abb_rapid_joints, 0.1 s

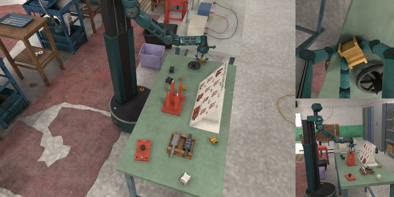R joints -44 43 49 37 -75 112, 436 441 15, 0 0 -100, 30 -95 0, 37, tips 0 -23 152, 36 21 152, -13 8 152. Torso joints 662. Base. Camera 1218 -929 1233, -48 45 -75, 70 71 -2
MoveAbsJ [-43.6,43.3,49.2,37.2,-75.2,112.1], vmax, fine, tool0;
g_MoveTo 36.8;
Set_thumb [0.0,-22.5,152.5];
Set_index [36.5,21.1,152.0];
Set_middle [-13.3,7.7,152.3];
Set_torso [662.1];
Set_base [0.0,0.0,0.0];

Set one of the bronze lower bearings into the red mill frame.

MoveAbsJ [-43.6,43.4,48.7,37.4,-74.9,111.8], vmax, fine, tool0;
g_MoveTo 33.7;
Set_thumb [0.0,-22.6,152.4];
Set_index [36.6,20.6,152.1];
Set_middle [-8.7,5.4,152.3];
Set_base [0.1,0.0,0.0];
